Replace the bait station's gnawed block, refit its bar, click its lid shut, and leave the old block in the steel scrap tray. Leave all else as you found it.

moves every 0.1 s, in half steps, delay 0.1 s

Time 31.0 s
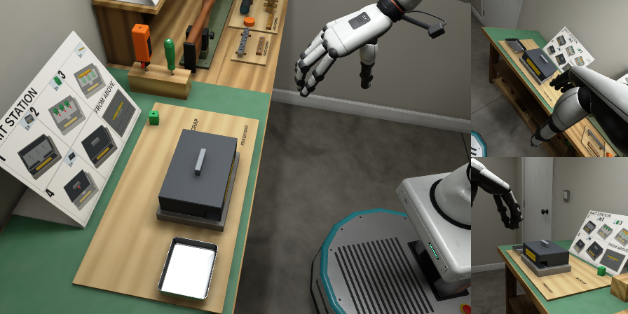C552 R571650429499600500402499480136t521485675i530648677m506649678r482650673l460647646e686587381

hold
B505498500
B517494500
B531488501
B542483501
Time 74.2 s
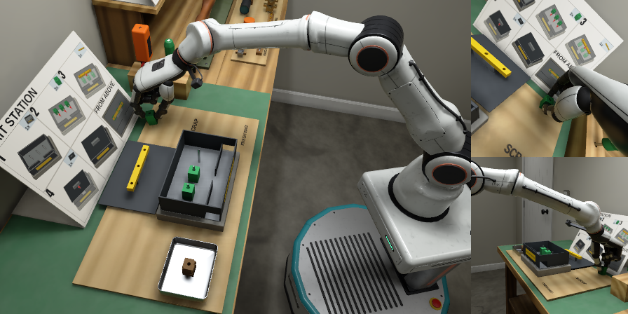C552 R451703450493600500400493496003t522558676i523603678m508562603r486557592l470556583e582616420

Rt501510496i500490498m501500496r500500496l501501496
Rm501500496r500501496
Rt501510497m500500496r500501496l500501497
R502492499m500500496r500501496l500501497
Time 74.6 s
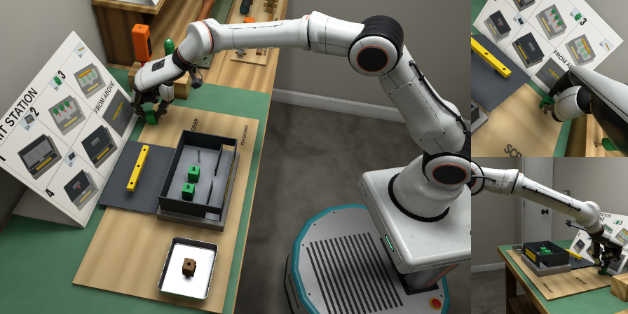C552 R451703450493600500400493496002t522559675i522602678m509562597r486557586l470557578e582616420

R502478499m500500496r499501496l500501497
R503458497m500500496r499501497l500501497
R506432494
R514412485500502500500t500511496m500502498r500502498l500501498
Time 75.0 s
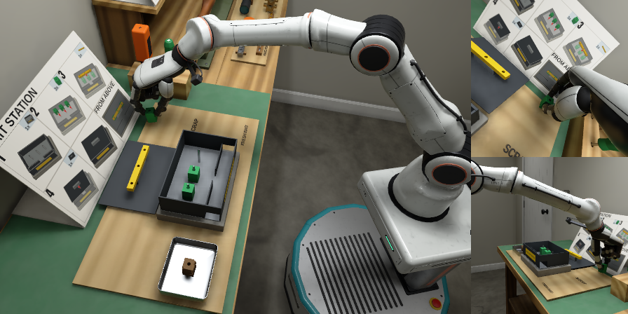C552 R451698450493600500400493496002t522558676i522602677m509562592r486558582l470558574e583615420

R526404470500504500500
R539410453500506500500
R552430436500508500500m500501499r499502499
R561450425501510497500
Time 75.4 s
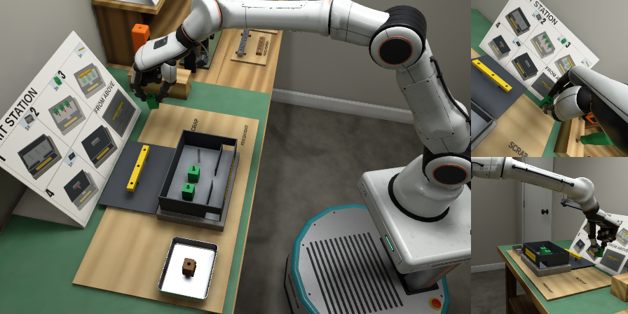C552 R456680444492600500400492499003t521559676i522602677m509564590r486560580l469559572e591606415

R569470418501510497500
R572486414499510498500
R572496414499512498500
R571504415501512496500
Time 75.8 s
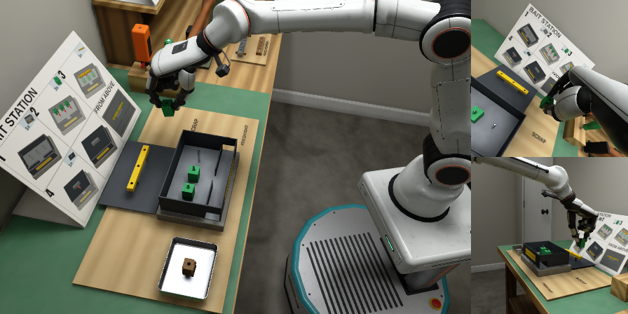C552 R469673430492600501401492506003t521559676i522602677m509564589r485561579l469559572e608594405

R569510416501510496500
R561514425501508497500
R547520446499506498500
R528522470499504496500
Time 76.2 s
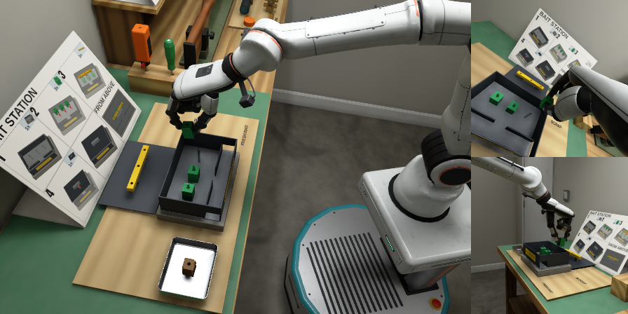C552 R483674412492600501401492515003t521559676i522602677m509565589r485561579l469559572e623588398

R513514487
hold
hold
hold
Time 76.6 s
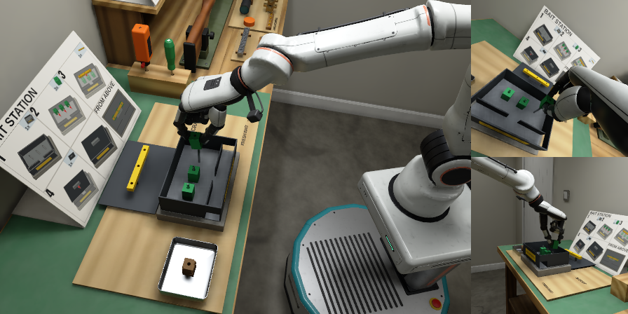C552 R489677406493600502402493517003t521559676i522602677m509564589r485561579l469559572e625587397

R502500499
hold
R502500499501500502500
R504500499499500504500
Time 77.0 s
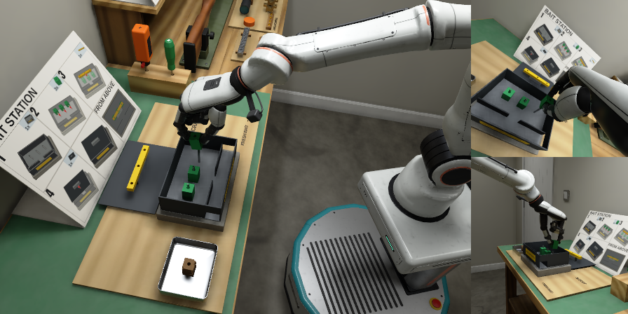C552 R488677406494600501402493517003t521559676i522602677m509564589r485561579l469559572e625588397

R506500498500500506500
R508500499500502506500
R508500499500502506500
R506502500500500506500
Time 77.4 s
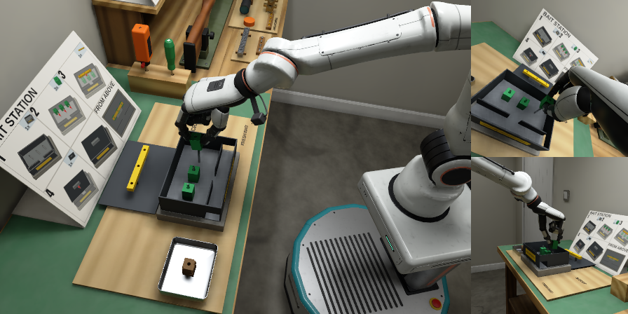C552 R489678405489599501402489518003t521559676i522602677m509564589r485561579l469559572e627587396

R506502498502500506500
R506502500502502506500
R506502500501502508500
R506502500500500506500
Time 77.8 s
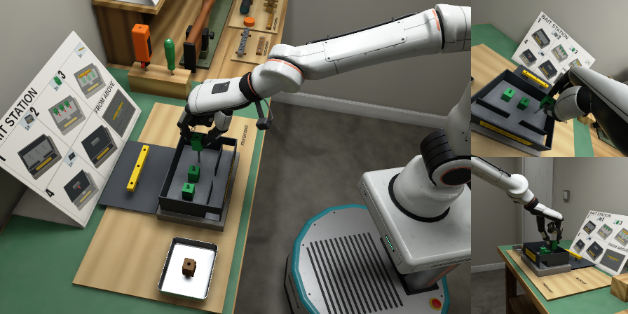C552 R490678405485599502403484519003t521559676i522602677m509564589r485561579l469559572e630587396

R506502500500502506500
R506502500500502506500
R506502500502500506500
R506502500502500506500
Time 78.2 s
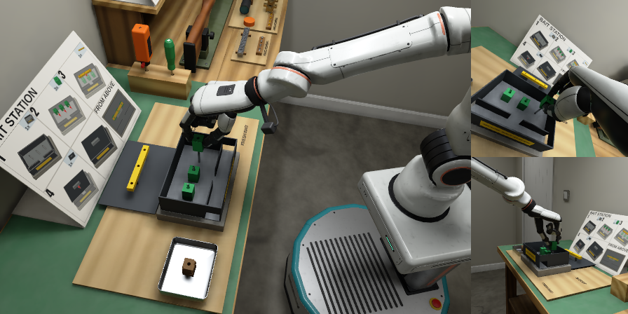C552 R491679405480598503404480519003t521559676i522602677m509564589r485561579l469559572e632586396

R504506499499502504500
R504510499
R502514499501500502500
R503514501
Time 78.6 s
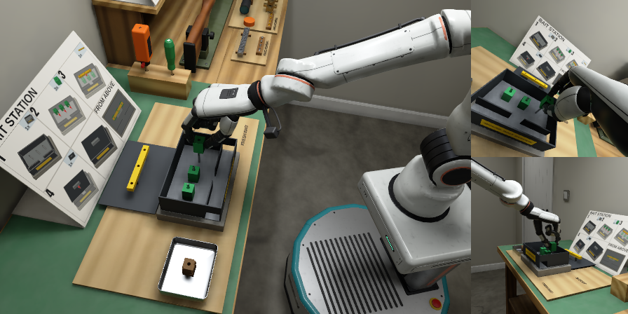C552 R491681405477597503405477520003t521559676i522602677m509564589r485561579l469559572e633586396

R503508501
hold
hold
hold
hold
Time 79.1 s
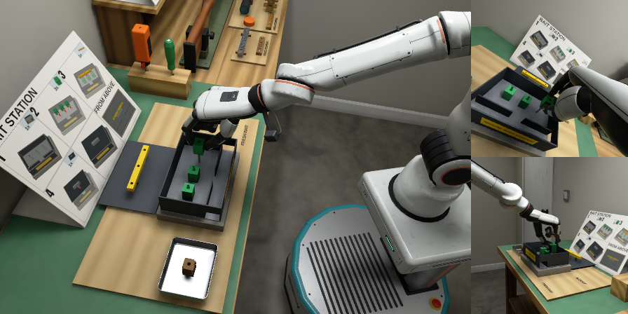C552 R491683405477597503405476520003t521559676i522602677m509564589r485561579l469559572e633586396

hold
R503500501
hold
hold
hold
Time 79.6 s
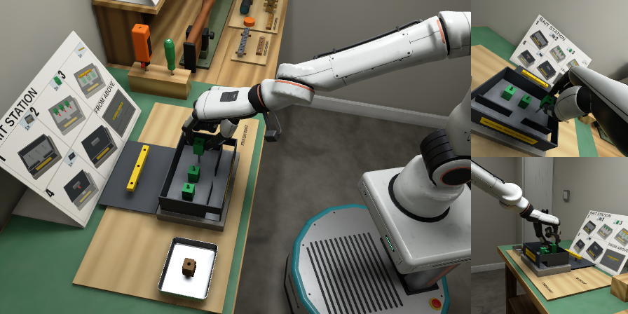C552 R491683405477597503405476520003t521559676i522602677m509564589r485561579l469559572e633586396

R501510502
R503524501
R502532499
R502530499
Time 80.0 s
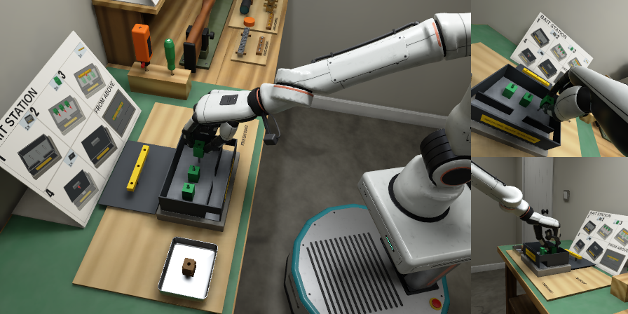C552 R491687405477597503405477520003t521559676i522602678m509564589r485561579l469559572e632586396

R503530501
R503528501
R503522501t500509497
R502514499
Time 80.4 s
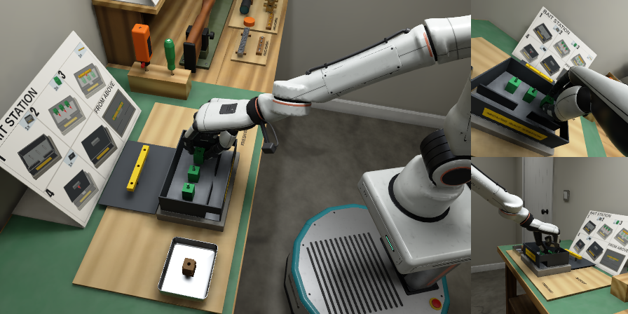C552 R491693405477597503405477520003t521559676i522602678m509564589r485561579l469559572e628587396

R502506499
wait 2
Rt501507498i501492499
Rt500502500i500497500
Rt500499500i500501500
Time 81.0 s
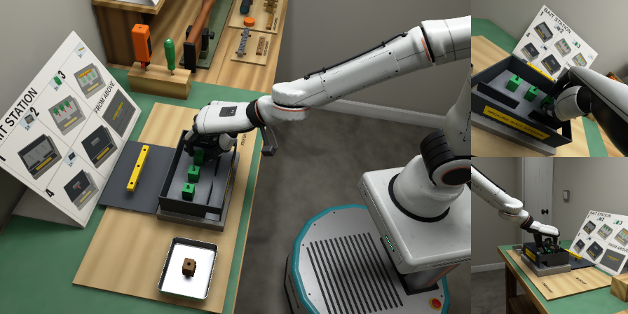C552 R491695405477597503405477520003t520559676i522602678m509564589r485561579l469559572e627587396

Rt500499500i500501500
Rt500498500i500502500
Rt500498500i500502500
hold
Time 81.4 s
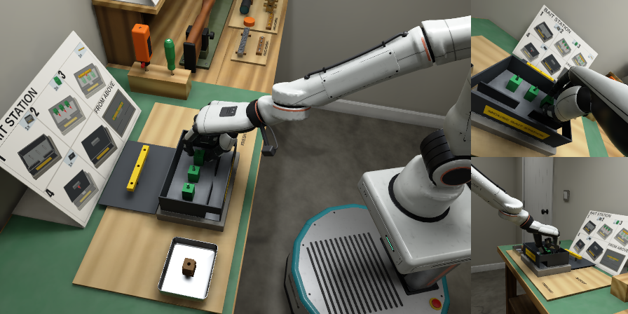C552 R491695405477597503405477520007t520557676i522605678m509565589r485561579l469559572e627587396

Rt500496500m500499503r500499502l500499502
R502496499t501490500i500499500m500499508
R503486501t501484500i500498500m500499508r500497508l501497507
R503474501t501484501i500497500m500500508r500498505l501498505
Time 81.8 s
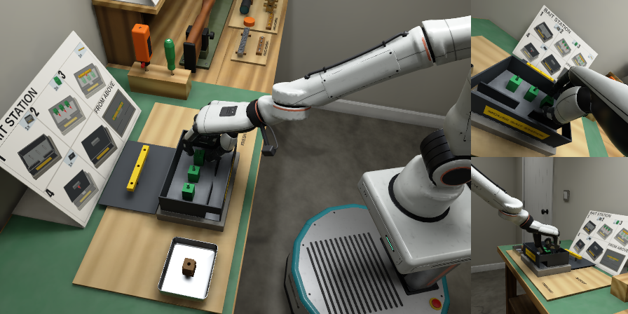C552 R491694405477597503405477520011t520552676i522606678m509563595r486560582l468558574e627587396

R503462501t501485501i500497500m500499506
R503452501t501488501i500496500r500500503l501500502
R502442499i500496500l501500502
R502438499t500501500i500496500m500500502r500500503l501500502
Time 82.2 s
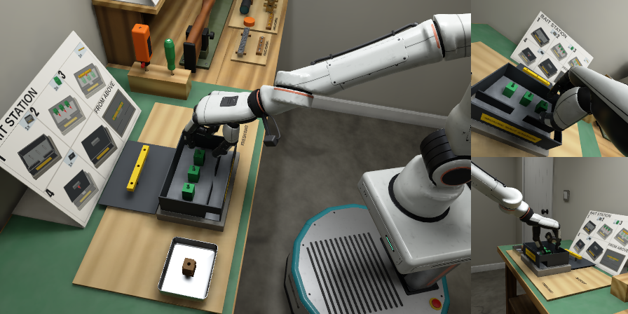C552 R491687405477597503405476520025t522536676i522602678m509562601r486558587l469556579e631586396

R500444500t499504500i499496500m500500503r500500503l500500502
R500462500i499495500r500500503l500500502
R500482500m500500502r500500503l500500502
Ri500498500r500499502l501500502
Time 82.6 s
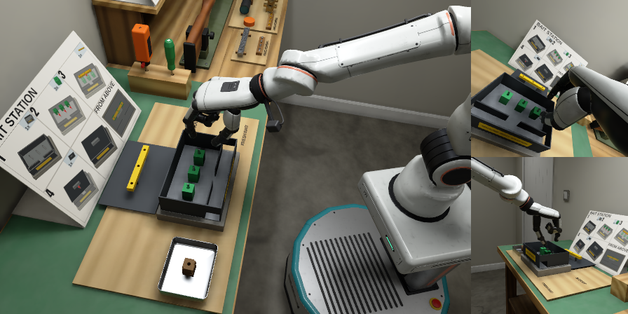C552 R491676405477597503405476520021t521537676i521597678m509562604r486558591l469556582e636586396

Rr500499502
Rl501499501
hold
Rt500494501i500507502m499500506l500500501
Rt500478503i500524503m498502527
Rt500461502i508540501m496540562
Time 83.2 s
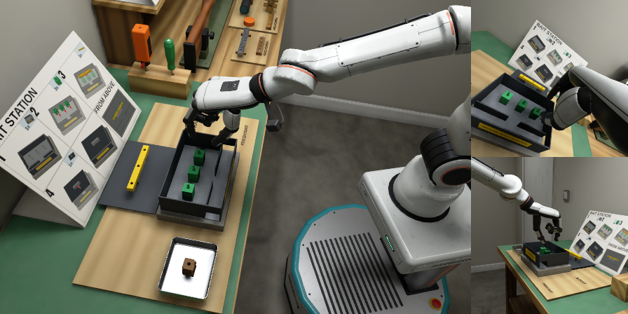C552 R491675405477597503405477520026t521534677i521601680m509561610r486557594l470555585e636586396

Rt501458498i511541497m498573563
Rt501470495m500572537
Ri505511497m503544509
Rm503521499
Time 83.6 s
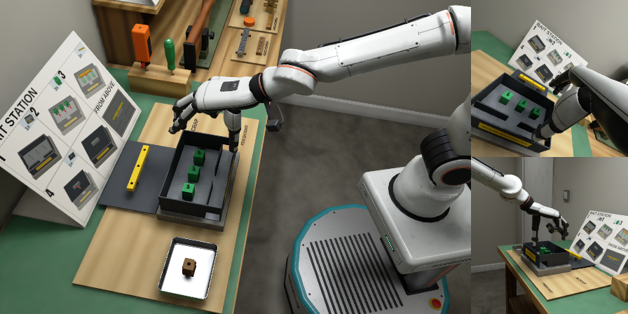C552 R491675405477597503405477520132t522488676i532647678m507635679r486557594l469556585e636586396

Rm502510499
R500498500t500507502i501500500m501499500
R487498498499500498500t500513502i501495500m500490500
R471498495t500517501i500491500m500488500
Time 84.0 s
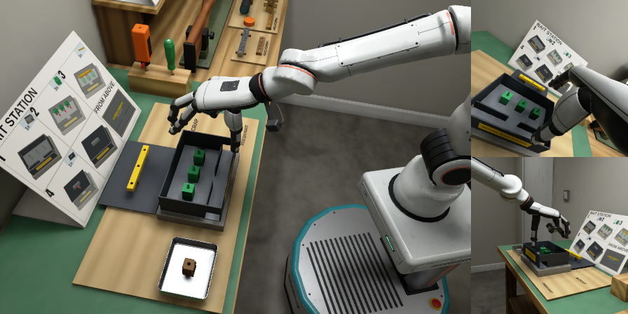C552 R491675405477597503405477520134t522489676i533643679m509645678r486557594l469556585e636586396

R451498493501498496500m500489500
R438498491500498494500t499510500i500497498m500488500
R431498489499498492500t499511500i500495499m500488500
R433498489498498494500t500513500i500491499m500488500
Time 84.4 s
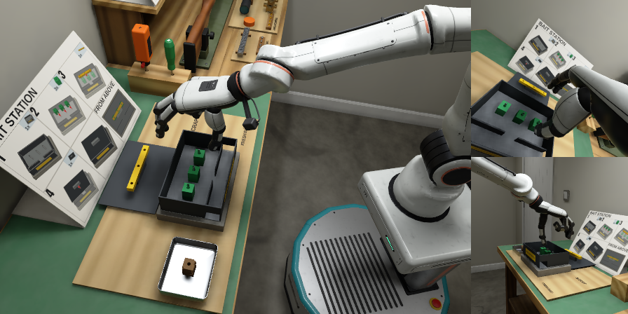C552 R479675403482598503404482519104t521506677i533634679m509629678r486557594l469556585e625588396

R432498491499498496500t500510500i500490500m500488500
R432500491499498496500t500509500i500489500m500488500
R432502491501498496500t500509500i500488500m500488500
R434506491501500496500t500509500i500489500m500488500
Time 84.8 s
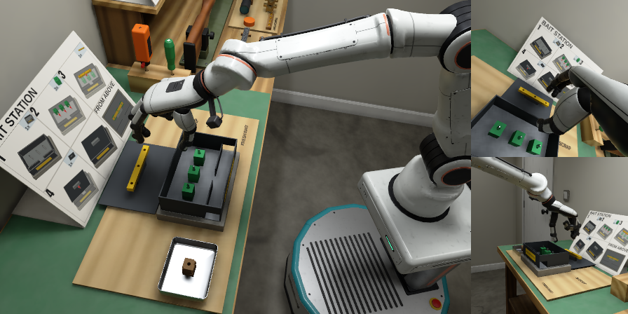C552 R464676401488599502402487517076t521520677i533620678m509613678r486557594l469556585e609593396

R435516490499500496500t500508500i500488500m500488500
R442526492499498496500t500509500i500488500m500488500
R460532494t500509500i500488500m500489500
R480534496t500510500i500487500m500494500
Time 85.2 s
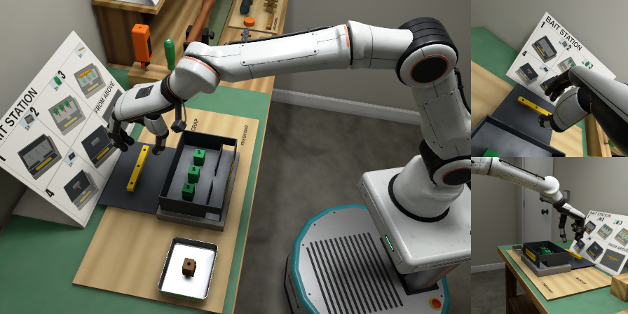C552 R451681399493600501402493516048t521531677i533604678m509597678r486557594l469556585e593602396

R494522500t500500499i500499500m500499500
R500506500501500502500t500504499i500497499m500497499r500500498l501500498
Rt500503500i500496500m500499500r500500499l501500500
Rt500503501i500495500r500500501
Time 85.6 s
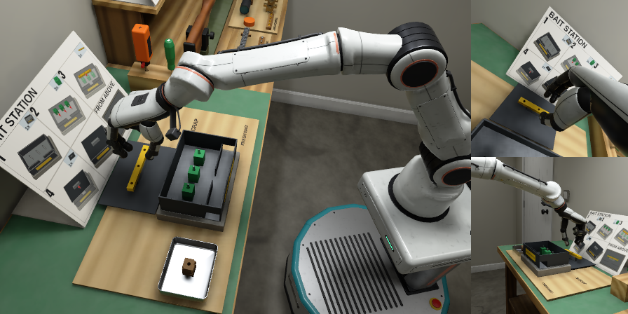C552 R449685398492600502402492516036t521537676i533597678m509592678r486557593l470556584e589604396

Rt500503500i500496500r500500501l500500501
R503506501t500504499m500498499r500500499l500500499
R503522501498498501500t500502500i500499500m500501500r500500499l500499500
R503538501498496501500m500501500r500500501l501500500
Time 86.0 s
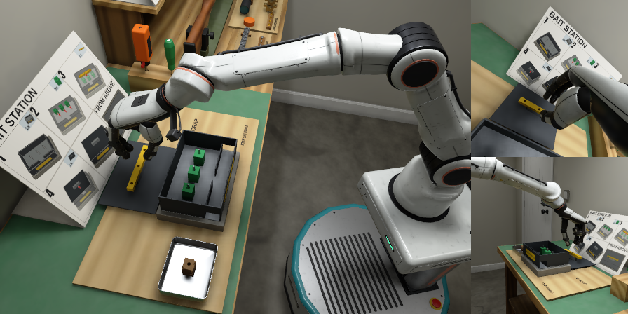C552 R449686398492600501402492516029t521541676i533592678m509591678r486557593l470556584e589604396

R502550499500496500500r500500501l500500501
R502548499
R502536499
R503522501
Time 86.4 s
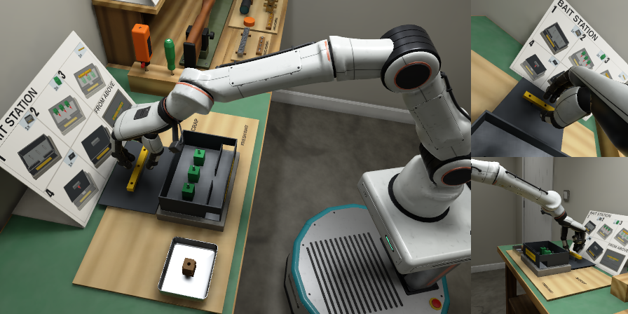C552 R449696398492600501401492514030t521541677i533592678m509592678r486557594l470555585e587606397

R503508501
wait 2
R502498499
Rt500503500i500498500m500498500
Rt500505500i500495500m500495500
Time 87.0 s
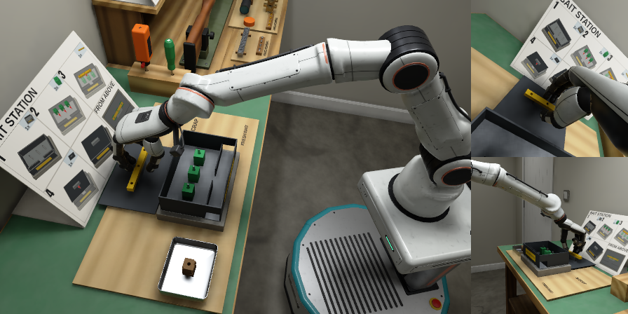C552 R449698398492600501401492514030t521541677i533592678m509592678r486557594l469555585e587607397

Rt500505500i500495500
Rt500505500i500495500m500495500
Rt500505500i500495500m500495500
Rt500505500i500495500m500495500
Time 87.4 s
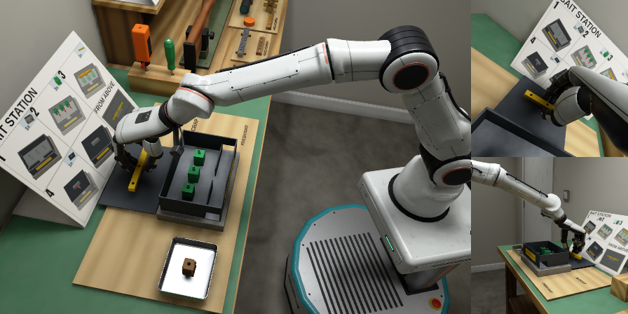C552 R449698398492600501401492514019t522547677i533587678m509587678r486557594l469555585e587607397

Rt500505500i500494500m500495500
Rt500502499i500498499m500499499l501500499
Rt500507497i499497498m500498498r500501497l501501498
Rt501512496i499496498m500496498r500500496l501501496
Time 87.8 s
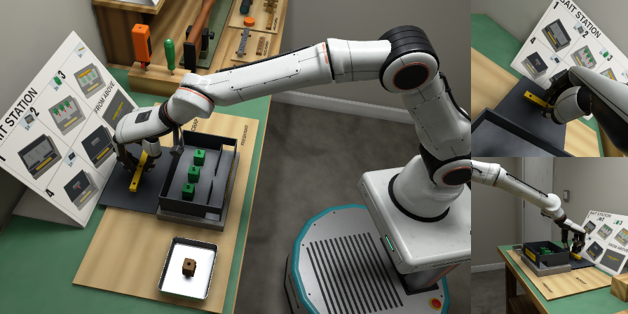C552 R449698398492600501401492514013t522549678i534583679m509583679r486557594l469555585e587606397

Rr500500496
Rm499495498r500500496l501501496
Ri499494498r500500496l501501496
Rr500501496
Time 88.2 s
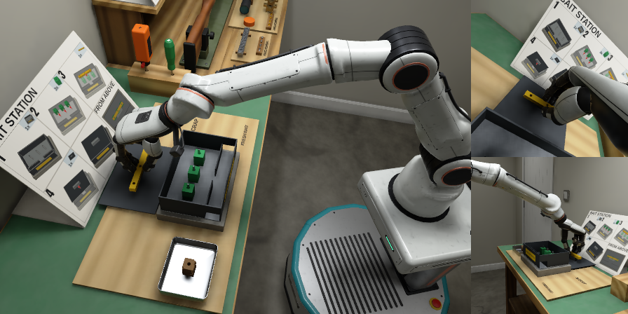C552 R449698398492600501401492514012t522551676i534583678m509584678r486557589l470557580e587607397

Rr500501496l500500497
Rr500501496l500500497
hold
R502490499r499501496l500501497
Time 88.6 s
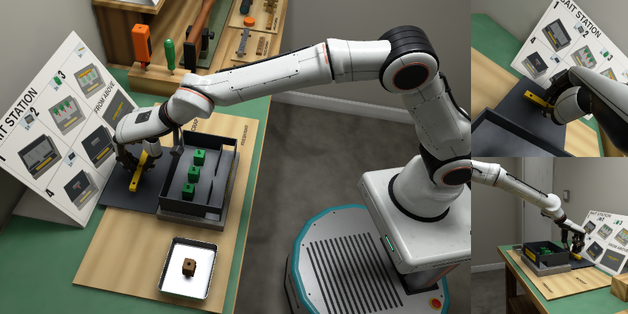C552 R449698398492600501401492514012t521550676i534583678m509584678r486558584l470557576e587607397

R502474499
R508450499
R518426498r500502499l500501499
R538418494
